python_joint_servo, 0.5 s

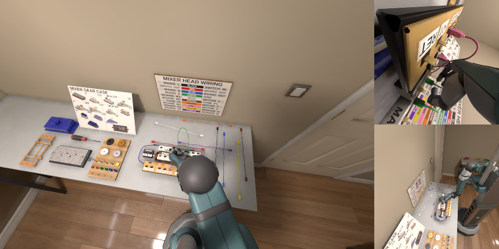R joints -103 70 109 -75 -77, -41 586 119, 41 85 -33, -90 44 3, 10, tips 17 30 107, 17 66 108, 7 44 74. Torso joints 813. Base. Head 82 58. Camera -50 242 930, 7 52 -85, 99 -14 0
arm.servo_j([-1.792, 1.230, 1.901, -1.306, -1.341])
arm.gripper.move(0.010)
arm.move_thumb(0.017, 0.030, 0.107)
arm.move_index(0.017, 0.066, 0.108)
arm.move_middle(0.007, 0.044, 0.074)
torso.move(0.813)
base.move(0.000, 0.000, 0.000)
head.move(1.432, 1.014)

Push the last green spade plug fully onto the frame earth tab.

arm.servo_j([-1.814, 0.970, 2.112, -1.169, -1.127])
arm.gripper.move(0.008)
arm.move_thumb(0.018, 0.030, 0.107)
arm.move_index(0.017, 0.064, 0.108)
arm.move_middle(0.007, 0.043, 0.073)
